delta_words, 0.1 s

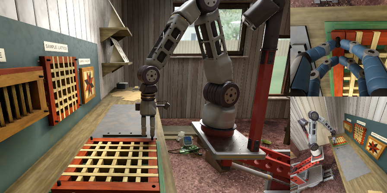R 12 317 665, 0 100 0, -1 0 -100, 5, tips 19 -11 146, 18 10 146, -18 6 145, -18 -5 145. Camera 1245, 0 23 97, 100 0 0

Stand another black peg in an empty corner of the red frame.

R down 4 close 5t500508496i500487495m500489495r500511495
